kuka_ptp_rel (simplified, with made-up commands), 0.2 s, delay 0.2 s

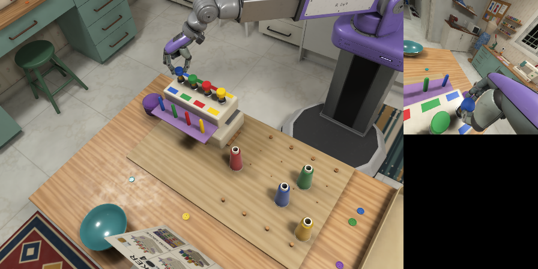R joints 33 102 175 -4 -63 23, 712 -407 263, 13 10 -99, 62 -78 0, 24, tips 15 27 122, 24 66 123, 6 67 123, -8 28 64, -17 31 56. Torso joints 693. Base. Camera 1230 266 1037, -37 -45 -81, -65 75 -11

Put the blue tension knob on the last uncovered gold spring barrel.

PTP_REL {A1 -0.02, A2 -0.22, A3 -0.1, A4 -0.03, A5 0.21, A6 0.04}
GRIP(9.3)
SET_thumb({thumb_x 0.1, thumb_y -5.8, thumb_z 2.0})
SET_index({index_x 0.7, index_y 3.0, index_z 1.4})
SET_middle({middle_x 0.5, middle_y 1.8, middle_z 0.9})
